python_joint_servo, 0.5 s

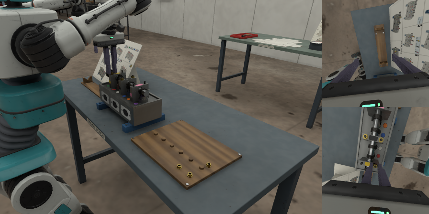R joints 113 4 -106 87 -66 79 -8, 422 40 179, 0 0 -100, -100 9 0, 19. L joints 105 62 -90 102 -80 101 -57, 443 324 215, 0 0 -100, 99 -15 0, 128. Torso joints 359. Base. Camera -178 -865 504, 65 63 -43, 70 -71 1
right.servo_j([1.979, 0.069, -1.844, 1.515, -1.145, 1.373, -0.133])
right.gripper.move(0.019)
left.servo_j([1.830, 1.076, -1.576, 1.786, -1.403, 1.759, -1.001])
left.gripper.move(0.128)
torso.move(0.359)
base.move(0.000, 0.000, 0.000)

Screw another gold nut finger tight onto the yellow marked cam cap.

right.servo_j([1.885, 0.086, -1.728, 1.511, -1.253, 1.473, -1.255])
left.servo_j([1.831, 1.076, -1.575, 1.784, -1.402, 1.762, -1.001])
torso.move(0.358)
